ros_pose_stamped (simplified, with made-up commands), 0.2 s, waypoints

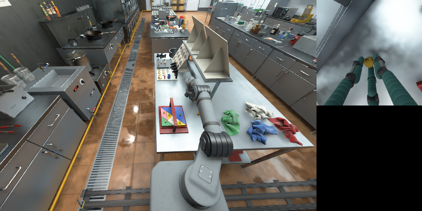R 775 -209 869, 26 -34 -91, -97 -7 -25, 28. Base. Camera 20 166 1636, 66 -2 -75, -3 -100 0
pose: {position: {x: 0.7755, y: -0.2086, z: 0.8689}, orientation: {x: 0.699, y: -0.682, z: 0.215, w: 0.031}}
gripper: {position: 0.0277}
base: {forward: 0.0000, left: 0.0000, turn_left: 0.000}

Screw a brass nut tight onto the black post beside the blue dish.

pose: {position: {x: 0.7588, y: -0.1641, z: 0.9059}, orientation: {x: 0.720, y: -0.661, z: 0.210, w: 0.024}}
gripper: {position: 0.0135}
base: {forward: 0.0001, left: 0.0001, turn_left: 0.000}
